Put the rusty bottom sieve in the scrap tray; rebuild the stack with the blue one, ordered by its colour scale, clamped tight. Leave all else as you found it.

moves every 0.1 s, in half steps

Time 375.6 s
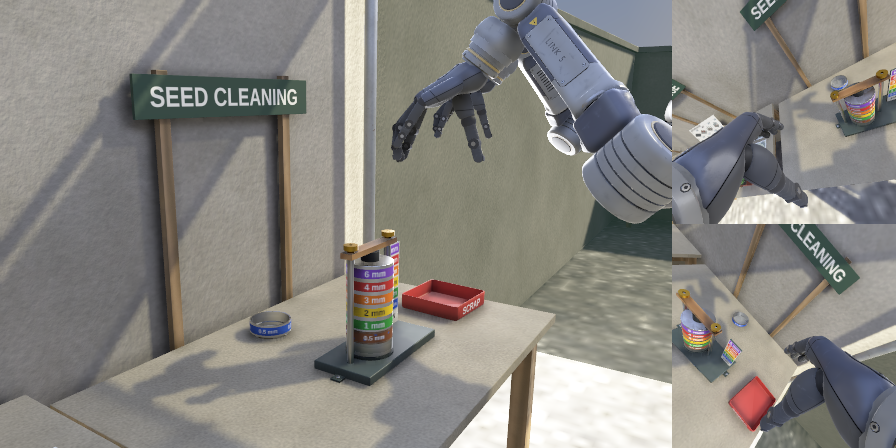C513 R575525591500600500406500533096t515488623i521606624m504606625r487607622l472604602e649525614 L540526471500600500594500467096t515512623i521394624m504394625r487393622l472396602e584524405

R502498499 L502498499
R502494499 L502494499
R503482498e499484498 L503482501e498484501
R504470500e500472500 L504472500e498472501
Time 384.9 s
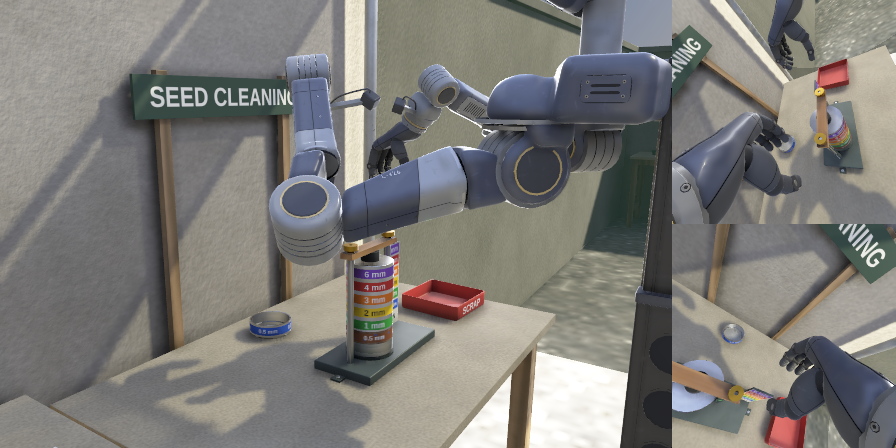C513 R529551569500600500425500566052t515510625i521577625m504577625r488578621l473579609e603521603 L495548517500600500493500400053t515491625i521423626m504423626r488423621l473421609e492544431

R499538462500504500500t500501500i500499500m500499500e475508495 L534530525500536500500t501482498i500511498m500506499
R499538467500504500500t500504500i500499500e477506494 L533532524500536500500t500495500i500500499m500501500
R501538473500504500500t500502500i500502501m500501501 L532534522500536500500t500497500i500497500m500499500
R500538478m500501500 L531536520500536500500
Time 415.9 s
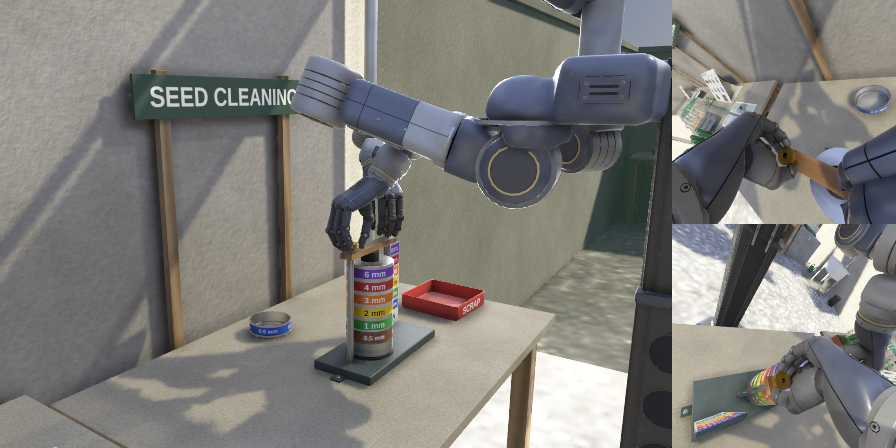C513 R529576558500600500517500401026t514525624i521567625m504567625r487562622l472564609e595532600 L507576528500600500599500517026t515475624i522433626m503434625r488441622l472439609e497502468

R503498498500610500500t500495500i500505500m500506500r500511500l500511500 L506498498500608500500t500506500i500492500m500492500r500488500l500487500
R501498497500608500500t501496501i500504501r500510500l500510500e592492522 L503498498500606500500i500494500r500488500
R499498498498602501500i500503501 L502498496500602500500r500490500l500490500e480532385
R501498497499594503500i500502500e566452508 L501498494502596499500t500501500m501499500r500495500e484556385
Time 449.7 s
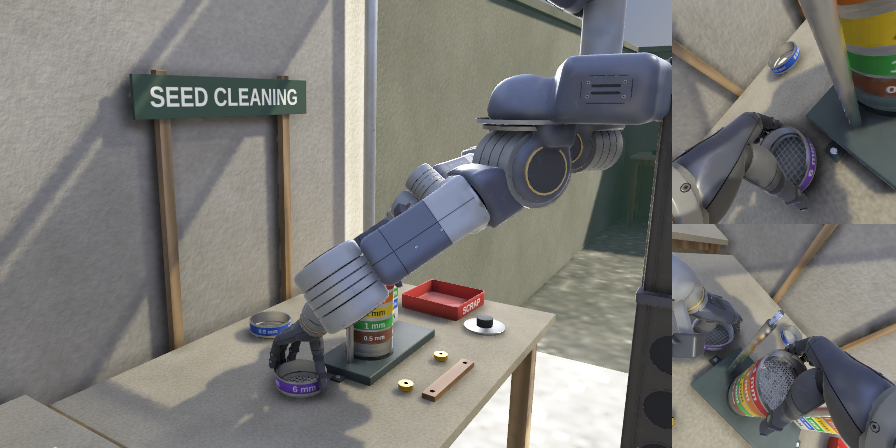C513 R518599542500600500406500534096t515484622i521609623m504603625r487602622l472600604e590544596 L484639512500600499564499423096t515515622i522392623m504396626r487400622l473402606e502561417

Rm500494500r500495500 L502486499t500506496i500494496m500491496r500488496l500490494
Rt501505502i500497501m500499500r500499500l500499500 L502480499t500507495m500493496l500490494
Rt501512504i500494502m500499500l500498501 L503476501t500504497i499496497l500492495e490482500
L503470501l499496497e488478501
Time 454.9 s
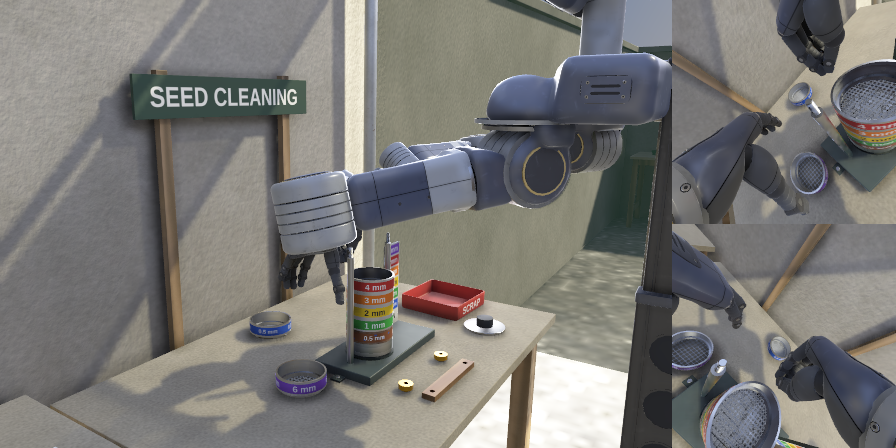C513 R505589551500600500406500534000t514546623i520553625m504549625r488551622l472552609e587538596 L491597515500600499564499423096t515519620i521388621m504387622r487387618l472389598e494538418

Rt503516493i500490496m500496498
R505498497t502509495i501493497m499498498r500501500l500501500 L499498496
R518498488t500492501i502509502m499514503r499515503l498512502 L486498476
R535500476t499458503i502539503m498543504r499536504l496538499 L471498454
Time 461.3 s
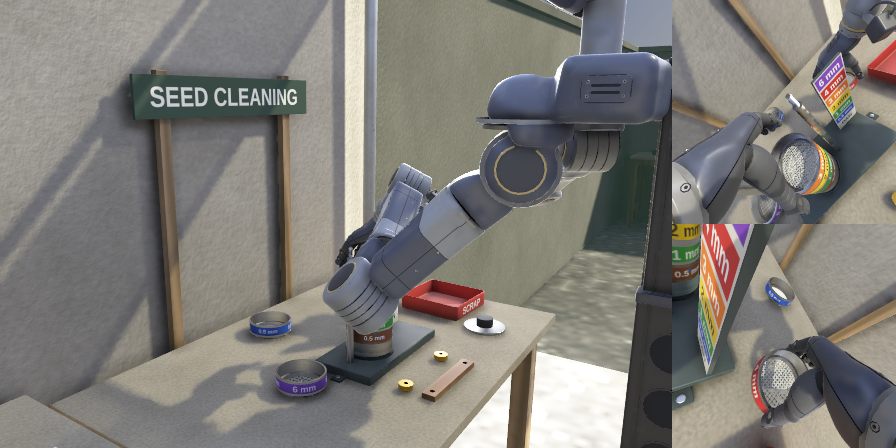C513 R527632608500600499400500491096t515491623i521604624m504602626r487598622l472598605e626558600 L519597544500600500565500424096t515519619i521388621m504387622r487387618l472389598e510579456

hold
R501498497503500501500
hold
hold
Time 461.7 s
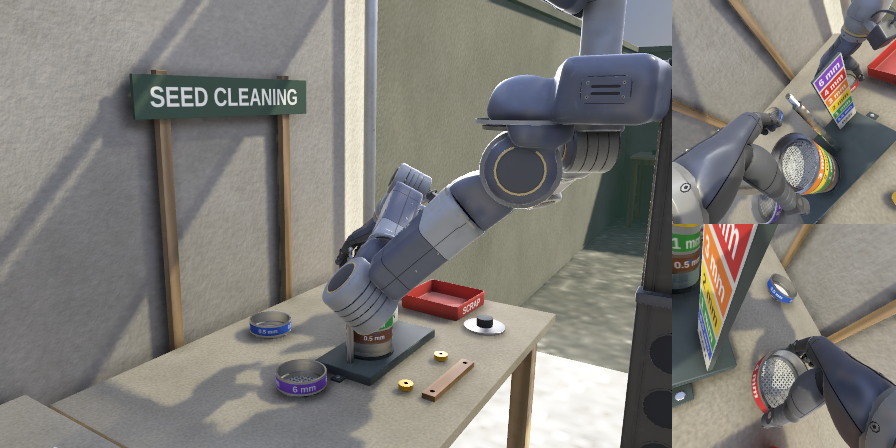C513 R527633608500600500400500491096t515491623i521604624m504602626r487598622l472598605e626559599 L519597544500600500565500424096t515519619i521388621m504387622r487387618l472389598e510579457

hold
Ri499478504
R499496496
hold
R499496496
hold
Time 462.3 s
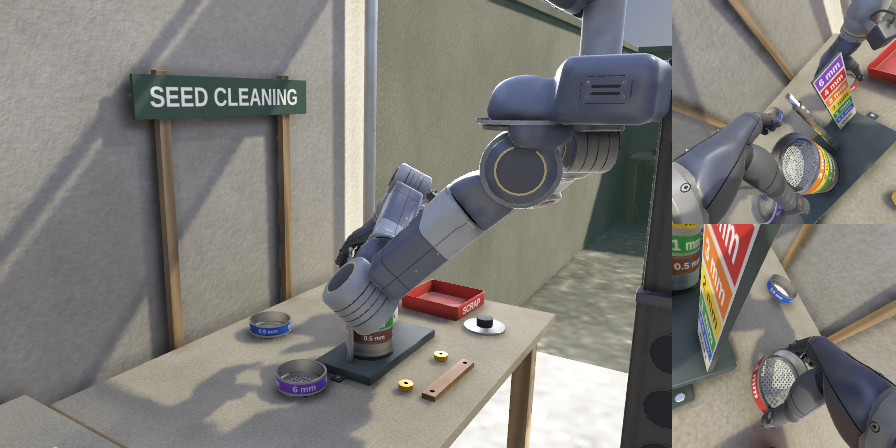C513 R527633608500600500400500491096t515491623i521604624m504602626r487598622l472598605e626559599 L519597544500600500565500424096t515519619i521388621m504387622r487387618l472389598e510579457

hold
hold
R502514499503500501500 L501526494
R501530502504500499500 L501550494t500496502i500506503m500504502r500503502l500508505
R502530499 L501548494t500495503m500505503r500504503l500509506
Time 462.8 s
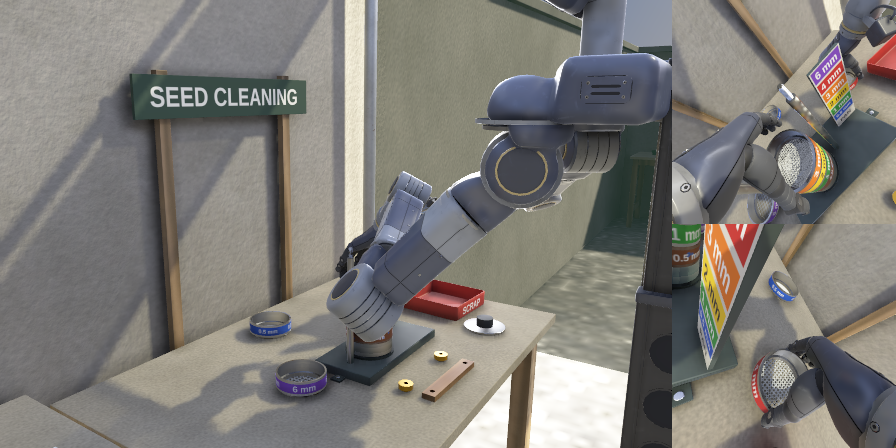C513 R527635608500600501400500491096t515491623i521604624m504602626r487598622l472598605e625561598 L519601543500600500565500424096t515519620i521388621m504387622r487387618l472390598e512581454

R502520499t499530503i499484504m500487501r501496500 L501530497i500506503r500504503l500507504
R501510497t500510502i500495502m500496501r500499500l500501500 L502514499t500496502i500505502m500504502r500505502
R501500497t500499500i500500501m500501500r500501500 Lt500496501i499500500m500505501r500507501l500503502
Rt500498500i499500500m500502500r500502500l500502499 Lt500498501m500505501l500505503
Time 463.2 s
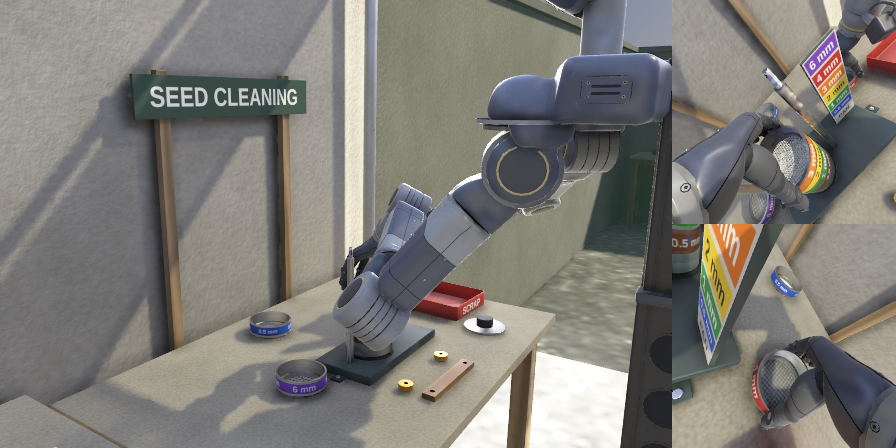C513 R527639608500600502400501491096t515489623i522608623m504603626r487598622l472599605e624562598 L519607543500600500564500424096t515515622i521393624m504394625r487394622l473401605e514583452

R502496499t500498500i499500500m500503500r500504500l500503499 Lm500506500r500505500
R502492499t500499500i500502499m500505499r500505500l500503498 Li500501500m500505500r500505500l500504502
R501486497t501494497i500508495m500510495r500512496l500510493 Lt500497501i500502501m501500500r500503500l499498499
R499478498t500493496i500508495m500507496r500511496 Lt500489504i500505502m500501501r500501500l499494497
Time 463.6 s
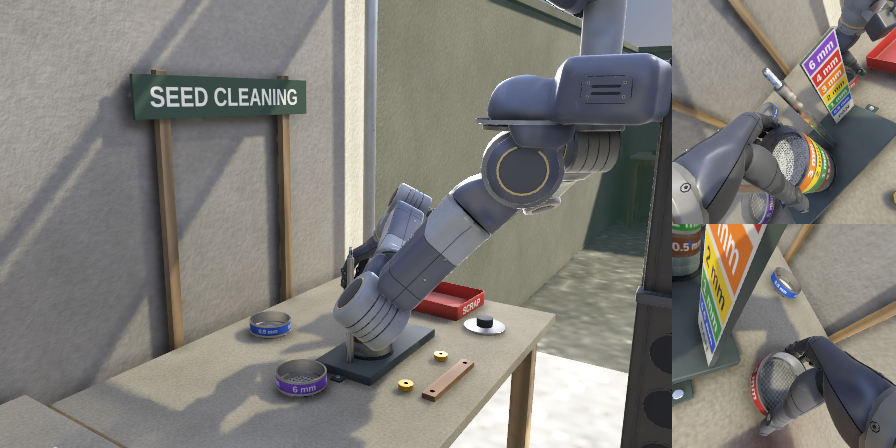C513 R527638608500600502400501491096t515485622i521608623m504607625r487603622l473600605e625562598 L519607543500600500564500424096t515516622i521392623m504398625r487400622l473406607e514583452

R501474497t500496497i500505496 Lt500488504
R499470496t500501499i500502498e501480509 Lt500490503m500502500
R498466494t500503501l499503498e500476510
R495462489l499503498e500476510 Li499506502
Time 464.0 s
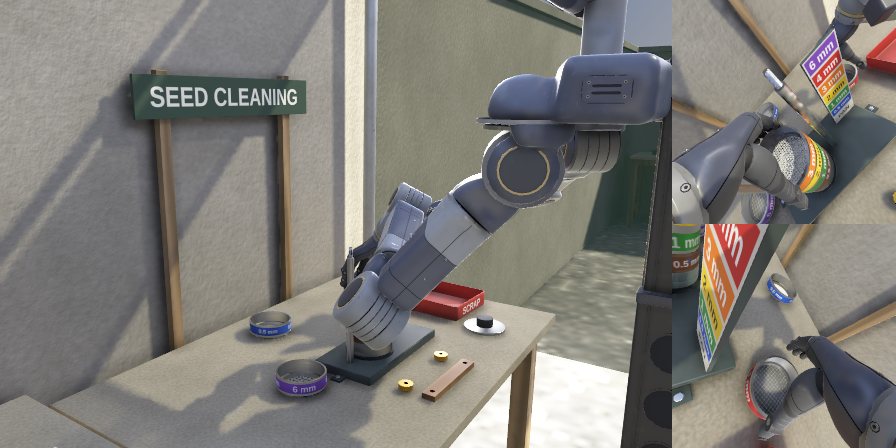C513 R527633608500600502400500491096t515480620i521613620m504612622r487613618l473608600e625558600 L520606543500600500564500424096t515514622i521391623m504397625r487400622l473404606e514583453

R492462484l499503498e497478509 Lm500503500
R488462479500504500500 L499498496
R484462472500508500500i500499500 L499494496
R478466464500510500500 L501486497
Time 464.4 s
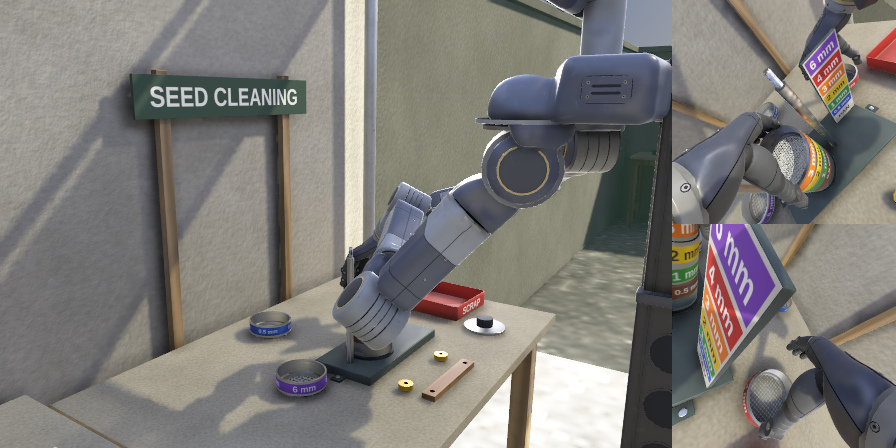C513 R525625605500600502400501493096t515481619i521613620m504612622r487613618l472610598e625552602 L519606543500600500564500424096t515513623i521393623m504397625r487400622l473404606e514583453

R475468459500510500500 L501474497
R472470451498512501500e470478506 L501464497
R467470445498514501500 L505458497t500491503i500505502m500504501
R461466435500514500500 L523466484
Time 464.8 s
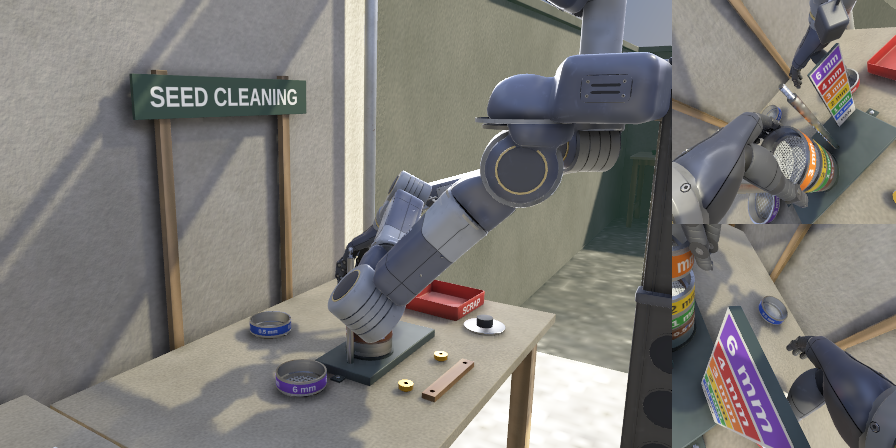C513 R519618596500600501400500502096t515481619i521612620m504612622r487613618l472611598e619548603 L519601543500600500565500424096t515512623i521393624m504397625r487400621l473404606e512580455

R455462427500516500500 L544478468t500488503i500507502m500505501
R449458418500520500500e432492493 L568488451e513514494
R447456415498522501500e422490488 L580496436t500485503i500508502m500506499r500504500l499499500e518520488
R446454413498520501500e417490481 L560508421t500489502i500506502m500505499r500505500l499500500e524528457
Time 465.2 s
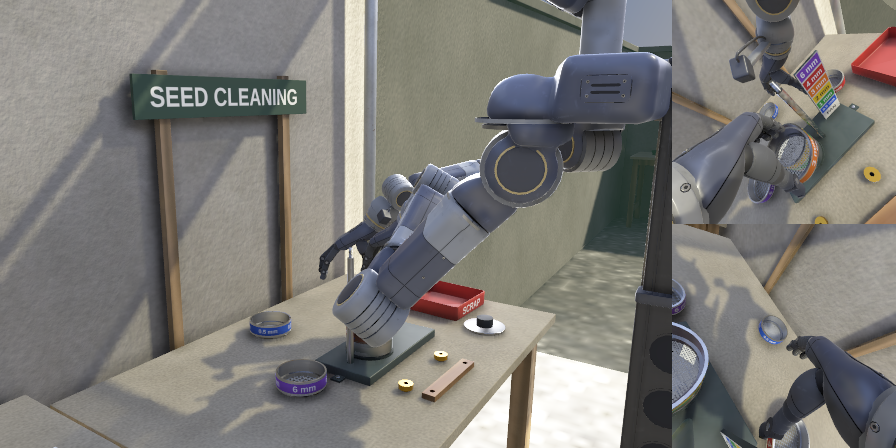C513 R507609578500600501401500516096t515481619i521612620m504612622r487613618l472611598e605546602 L533597534500600500564501424083t515500626i521401626m504403626r487401621l473404606e514583454

R451458417500520500500e418492476 L528518413t500508498i500498499m500499499r500501500l500501501e526530424
R471474447500512500500 L507516442t500508498i500500499m500505500r500505500l500503501
R492490481 L500506478r500505500
Lt500500499i500503499l500505502
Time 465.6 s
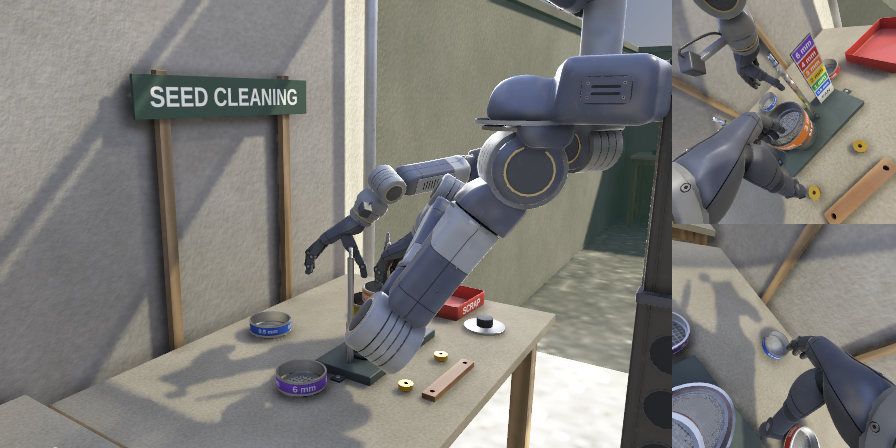C513 R500603566501600501403500525096t515481619i521612620m504612622r487613618l472611598e594545598 L536599521500600501565500424083t515503625i521403626m504408625r487407621l473409608e518587443

Lt500498499i500504499m500505500r500505500l500506501
Lt500497500i500504500m500505500r500505500
Lt500496500i500506500m500505500r500505500
Lt500495500i500506500m500505500r500505500l500503500
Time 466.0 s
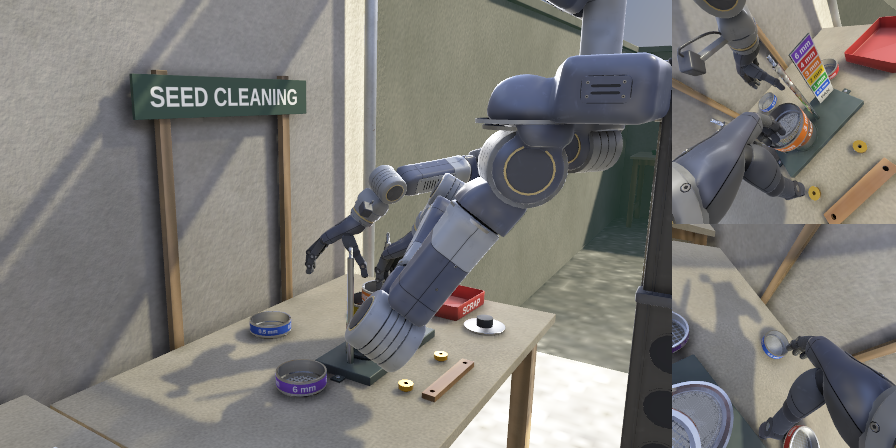C513 R500603567500600501403500525096t515481619i521612620m504612622r487613618l472611598e594545598 L536599522500600500565500424075t515500625i521408625m504414625r488412621l473415609e518587443

Li500505500m500505500r500505500l500504500
Lt500496500i500506500m500505500r500505500
Lt500496500i500506500m500505500r500505500l500503500
Lt500496500i500505500m500505500r500505500l500503500
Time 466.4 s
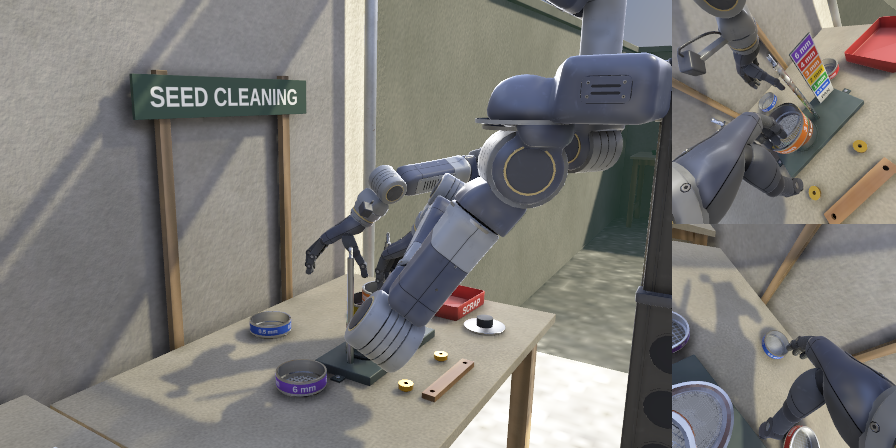C513 R500603567500600501403500525096t515481619i521612620m504612622r487613618l472611598e594545598 L536599522500600500565500424062t515495625i521416625m504420625r488418621l473419609e518587443

Lt500496500i500505500m500505500r500505500l500503500
Lt500496500i500505500m500505500r500505500l500503500
Lt500496500i500505500m500505500r500505500l500503500
Lt500495500i500505500m500505500r500505500l500503500
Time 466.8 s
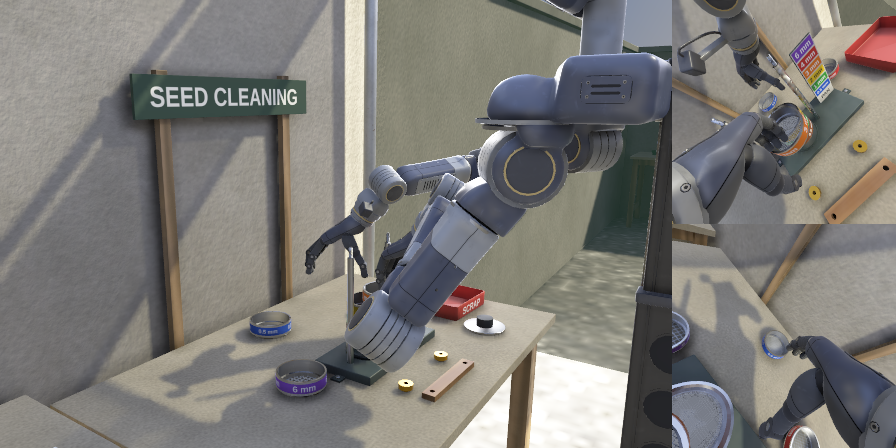C513 R500603567500600501403500525096t515481619i521612620m504612622r487613618l472611598e594545598 L536599522500600500565500424051t515490625i521422625m504426625r488424622l473423609e518587443

Lt500495500i500505500m500505500r500505500l500504500
Lt500495500i500505500m500505500r500505500
Lt500495500i500505500m500505500r500505500l500504500
Lt500494500i500504500m500505500r500505500l500504500
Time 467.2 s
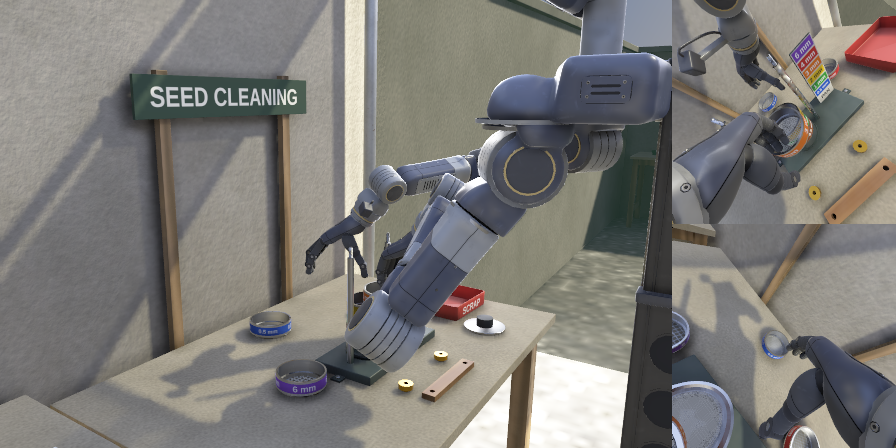C513 R500603567500600501403500525096t515481619i521612620m504612622r487613618l472611598e594545598 L536599522500600500565500424039t515484625i521428625m504432625r488431622l473427609e518587443

Lt500494500i500505500m500505500r500505500l500504500
Lt500494500i500504500m500505500r500505500l500505500
Lt500494500i500505500m500505500r500505500l500505500
Lt499494500i500505500m500505500r500505500l500505500
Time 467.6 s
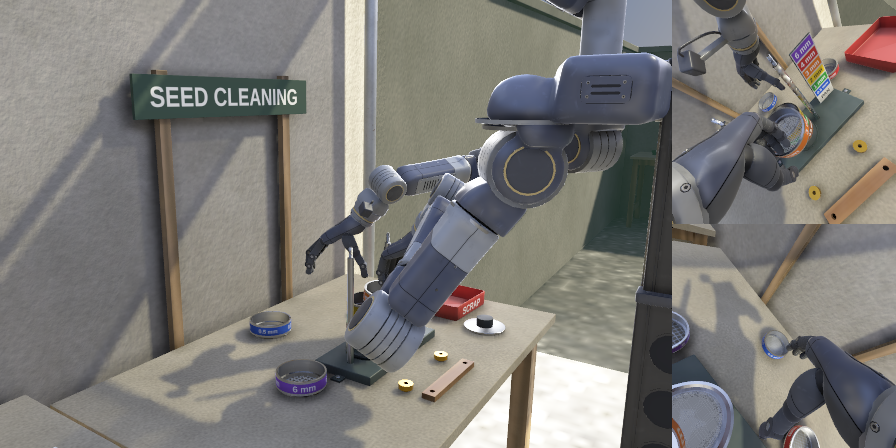C513 R500603567500600501403500525096t515481619i521612620m504612622r487613618l472611598e594545598 L536599522500600500565500424026t516477625i521434625m504438625r488437622l473433610e518587443

Lt499494500i500505500m500505500r500505500l500506500
Lt500494500i500505500m500505500r500505500l500506500
Lt500494500i500505500m500505500r500505500l500506500
Lt500494500i500505500m500505500r500505500l500506500
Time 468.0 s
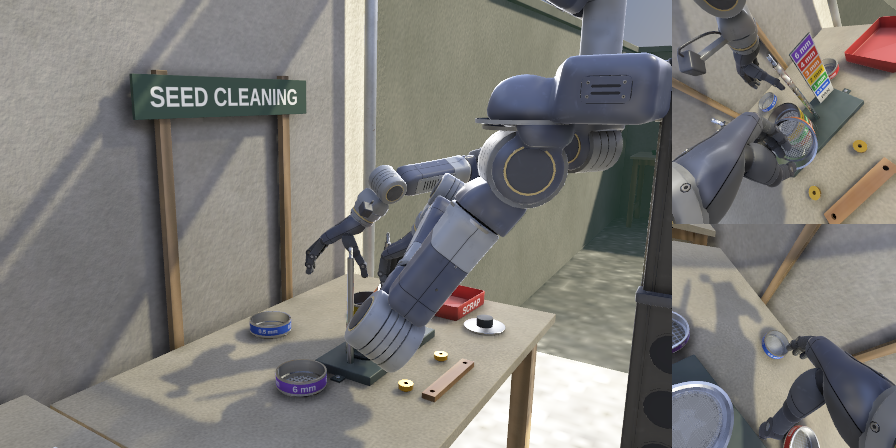C513 R500603567500600501403500525096t515481619i521612620m504612622r487613618l472611598e594545598 L536599522500600500565500424013t515470625i521440625m504444626r488443622l472440610e518587443

Lt500494500i500505500m500505500r500505500l500506500
Lt500494500i501505500r500505500l500505500
Lt500494500i500505500r500503500
Lt500494500i500505500
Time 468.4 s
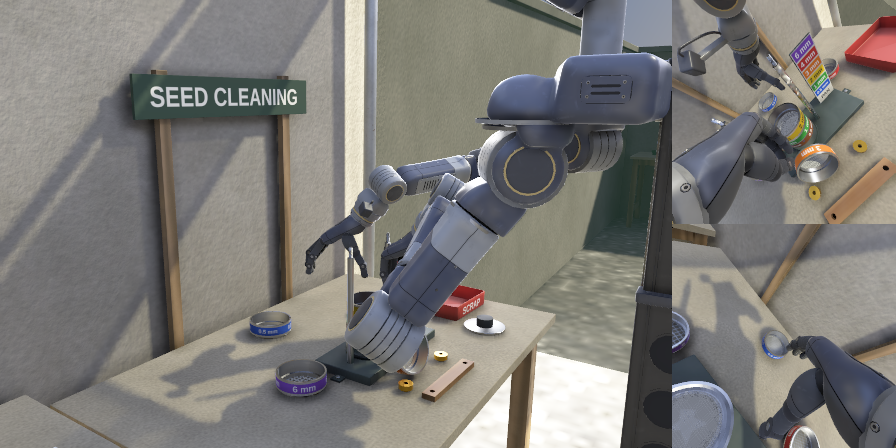C513 R500603567500600501403500525096t515481619i521612620m504612622r487613618l472611598e594545598 L536599522500600500565500424002t515464625i521445626m504449626r488448622l472446610e518587443

Lt500494500i500504500
Lt501484494i500508497m500504498
Lt503473487i499515493m501507496
Lt503474487i498515493m501507496
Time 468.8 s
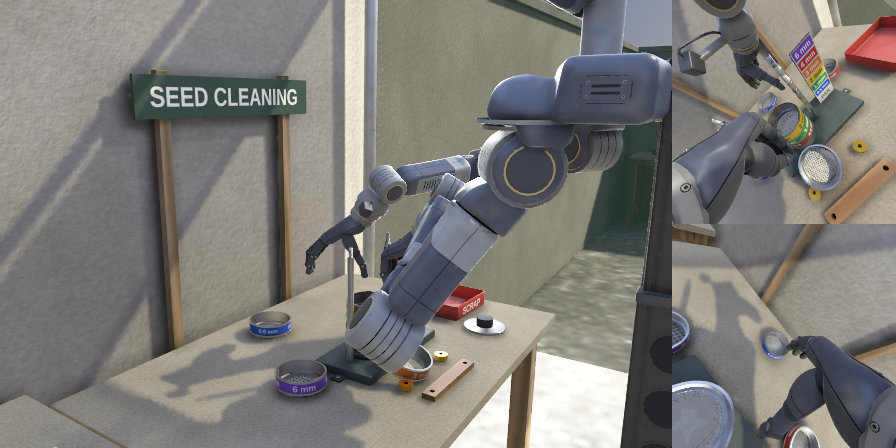C513 R500603567500600501403500525096t515481619i521612620m504612622r487613618l472611598e594545598 L536599522500600500565500424000t515455623i522449626m504451625r488449622l472447610e518587443

Lt504475488i497516493
Lt502486493i498511496m500504498
Lt502495497i501507497m500501499
Lt500503500i499502499m499499500
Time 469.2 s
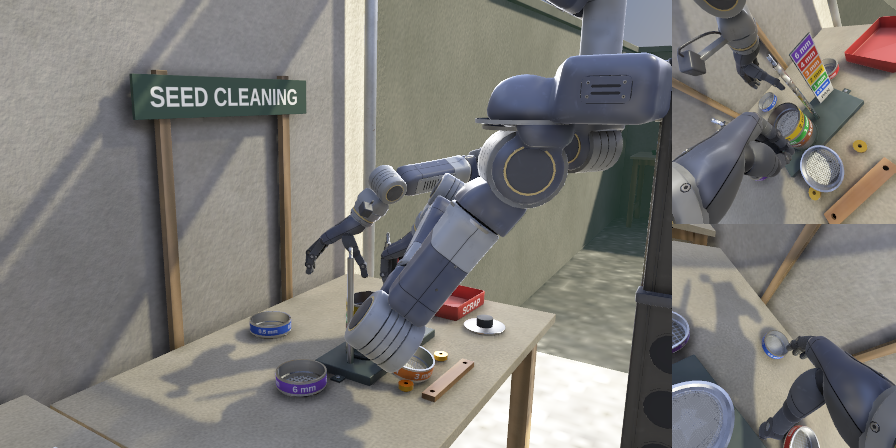C513 R500603567500600501403500525096t515481619i521612620m504612622r487613618l472611598e594545598 L536599522500600500565500424000t514454623i522448626m504451625r488449622l472447610e518587443

hold
Li500502500
hold
hold
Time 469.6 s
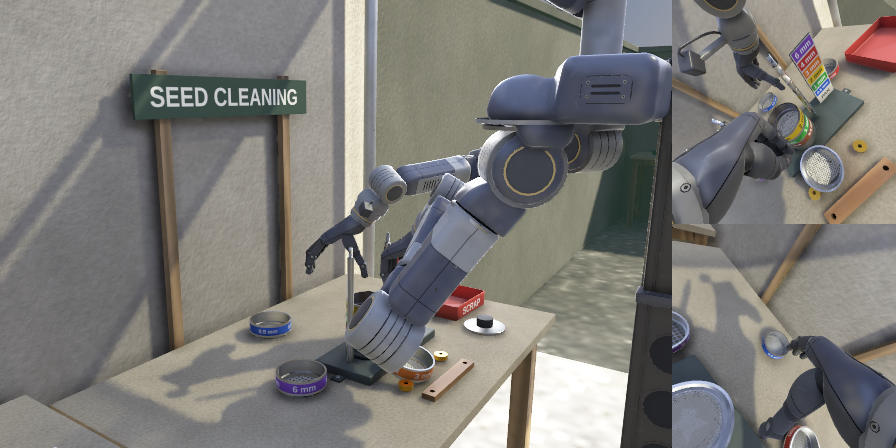C513 R500603567500600501403500525096t515481619i521612620m504612622r487613618l472611598e594545598 L536599522500600500565500424000t514457623i522448626m503450625r488449622l472447610e518587443

hold
Lm501501500
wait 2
L502500499503490501500t500510502i501491502m500489503r499489503l497491502
L504502499504478502500t499537503i503465503m499462504r498463504l495469500
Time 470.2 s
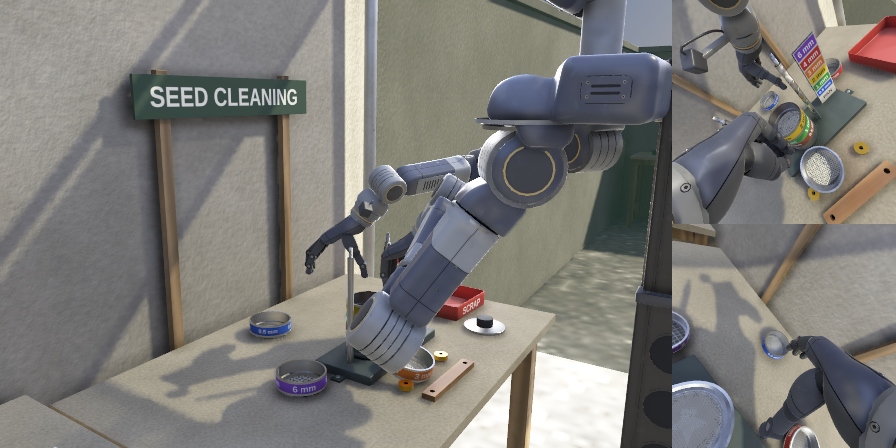C513 R500603567500600501403500525096t515481619i521612620m504612622r487613618l472611598e594545598 L536599522500600501568501427003t514462624i522445627m504444627r487443624l470442611e519588444

L504506499505470504500t500555498i500449499m500448500r498444497l498450492
L506508501507466503500t501550493i500452494m500453494r501456495l502456488
L506508501507464503500t501530492i497472493l503478491
L504508499508462504500t501512495i498484494m500486495r502489496l504493496
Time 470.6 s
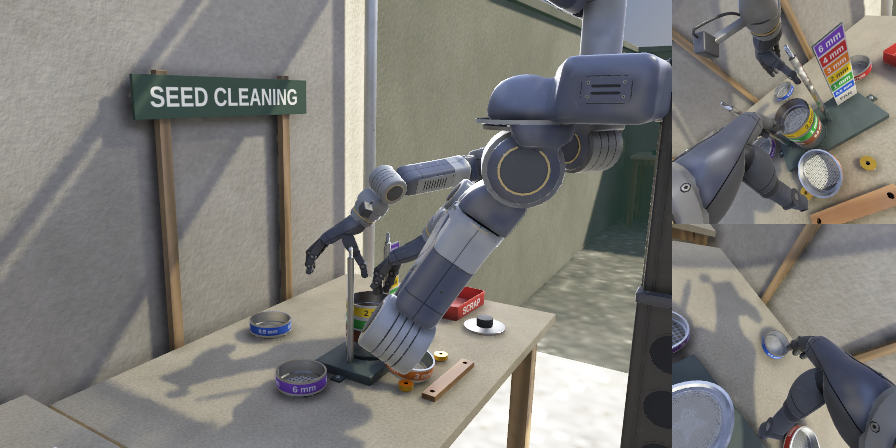C513 R500603567500600501403500525096t515481619i521612620m504612622r487613618l472611598e594545598 L536601523497600505583505444096t515515620i522396625m504393624r487393621l471396602e523591449

L503510501508462504500t500504499l502495497
L504510502507464503500i500494496e569536516
L507512503507464503500i500497498l500495497e605548506
L507518500505462504500t501499500i500498498l499497498e605540501
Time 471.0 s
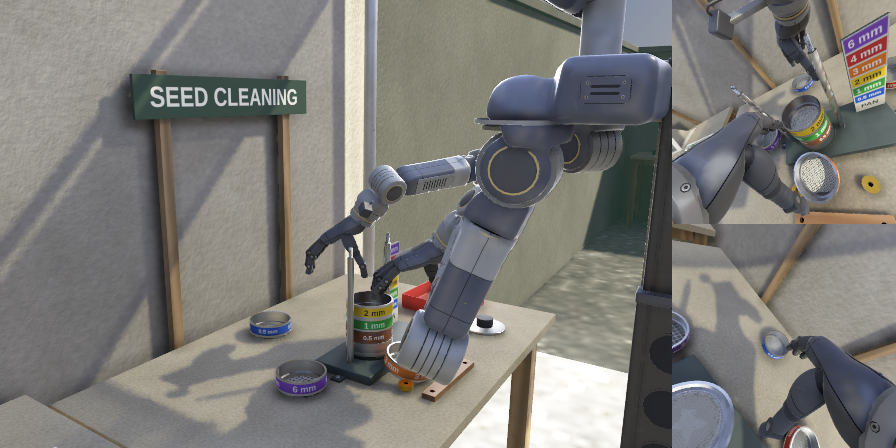C513 R500603567500600501403500525096t515481619i521612620m504612622r487613618l472611598e594545598 L537604523492599509596510473096t515519620i521391623m504387622r488387618l472390599e537597452

L504522499506462505500t501500500i500497498e586524502
L504526499506464505500t500500499i500496497e572516502
L503530501508464504500t499500500i500496497e556510503
L503534501507466503500i500496497e543506502
